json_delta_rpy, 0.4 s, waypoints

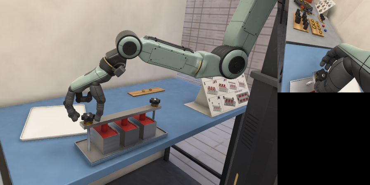R 54 579 148, 1 1 -100, 18 98 1, 49, tips 20 18 149, 31 86 150, 8 86 150, -13 48 79. Base. Camera -562 523 448, 93 -17 -33, -16 -99 6

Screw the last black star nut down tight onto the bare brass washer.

{"arm": {"position": {"x": 8.3, "y": -8.3, "z": -0.4}, "rotation": {"roll": 0.4, "pitch": 0.2, "yaw": 3.7}, "grip": 0.36, "thumb": {"thumb_x": 0.0, "thumb_y": 7.2, "thumb_z": -0.1}, "index": {"index_x": 0.0, "index_y": 0.1, "index_z": 0.0}, "middle": {"middle_x": 0.0, "middle_y": 0.4, "middle_z": 0.0}, "ring": {"ring_x": 0.0, "ring_y": 0.0, "ring_z": -0.8}}, "base": {"forward": 0.1, "left": 0.0, "turn_left": 0.0}}
